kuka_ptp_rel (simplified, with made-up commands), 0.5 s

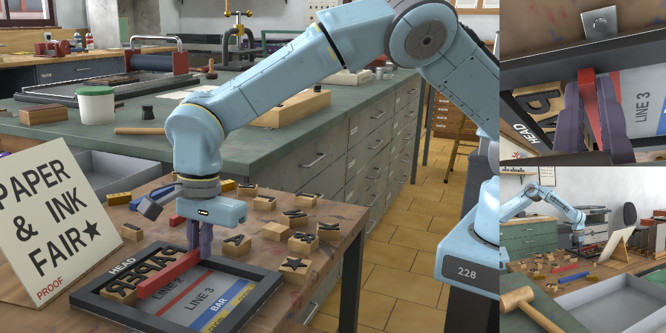R joints 19 52 -32 79 17 65 93, 567 -358 41, 9 1 -100, -18 98 -1, 11. Torso joints 490. Base. Camera 1044 132 388, -74 -60 -30, -63 78 0

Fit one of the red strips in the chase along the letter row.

PTP_REL {A1 -0.36, A2 1.20, A3 -0.72, A4 -0.75, A5 -1.97, A6 1.59, A7 0.57}
GRIP(7.0)
